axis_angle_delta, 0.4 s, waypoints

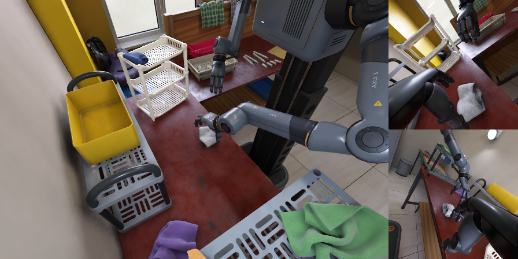R 187 -224 132, 16 20 -97, 63 74 25, 52, tips 17 13 124, 27 81 125, 6 81 125, -16 81 121. L 358 -24 101, 2 -15 -99, -13 98 -15, 94, tips 17 9 123, 29 -101 125, 6 -102 125, -18 -103 121. Base. Camera 666 444 743, -29 -59 -75, -88 47 -3

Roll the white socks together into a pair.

right position: 0.0 0.0 0.0; gripper: 5.2; thumb: 0.0 0.0 0.0; index: 0.0 0.0 0.0; middle: 0.0 0.0 -0.1; ring: 0.0 0.0 0.0
left position: -2.0 -3.9 -1.6; rotation: 0.70 0.00 -0.71 19.3; gripper: 9.6; thumb: 0.0 0.4 -0.1; index: 0.1 -0.5 -0.2; middle: 0.0 -0.4 -0.1; ring: 0.0 -0.4 0.0
base: 0.0 0.0 0.0
